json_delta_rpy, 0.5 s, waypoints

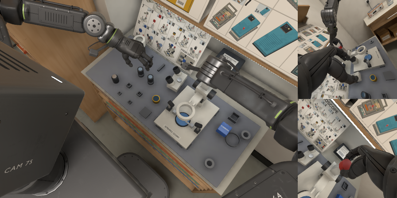R 544 -21 252, 0 2 -100, 99 16 1, 28, tips 12 19 104, 20 59 105, 6 61 105, -8 33 50, -17 33 45. L 404 189 269, 9 -24 -97, -37 89 -26, 59, tips 13 -3 104, 20 -75 106, 5 -75 105, -8 -34 55, -17 -33 50. Base. Camera 144 -141 883, 28 32 -91, 68 -73 -5

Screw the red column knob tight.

{"right": {"position": {"x": 0.6, "y": 0.4, "z": 1.0}, "rotation": {"roll": 0.4, "pitch": -0.4, "yaw": -62.8}, "grip": 0.17, "thumb": {"thumb_x": 2.4, "thumb_y": 20.2, "thumb_z": -5.9}, "index": {"index_x": -1.5, "index_y": -10.9, "index_z": -2.8}, "middle": {"middle_x": -0.8, "middle_y": -12.3, "middle_z": -3.8}, "ring": {"ring_x": -1.0, "ring_y": 0.9, "ring_z": -2.0}, "little": {"little_x": 0.0, "little_y": 1.0, "little_z": -2.0}}, "left": {"position": {"x": 0.2, "y": 0.2, "z": -0.1}, "rotation": {"roll": -0.1, "pitch": 0.1, "yaw": 0.0}, "thumb": {"thumb_x": -0.4, "thumb_y": 0.2, "thumb_z": -0.1}, "middle": {"middle_x": 0.0, "middle_y": -0.8, "middle_z": -0.1}, "ring": {"ring_x": 0.0, "ring_y": 0.0, "ring_z": -0.4}, "little": {"little_x": -0.3, "little_y": 0.0, "little_z": -0.4}}, "base": {"forward": 0.0, "left": 0.1, "turn_left": 0.0}}
